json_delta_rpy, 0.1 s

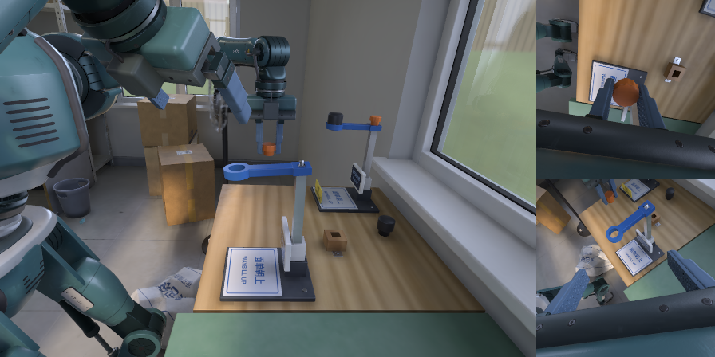R 379 -132 409, 30 68 -67, 90 -43 -3, 110. L 484 175 258, 2 1 -100, 100 1 2, 32. Base. Camera 446 -510 478, 5 92 -40, 100 -4 4

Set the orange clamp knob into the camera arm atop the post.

{"left": {"position": {"x": 7.5, "y": -18.6, "z": 12.1}, "rotation": {"roll": -0.2, "pitch": 0.0, "yaw": 2.2}, "grip": 0.00}}
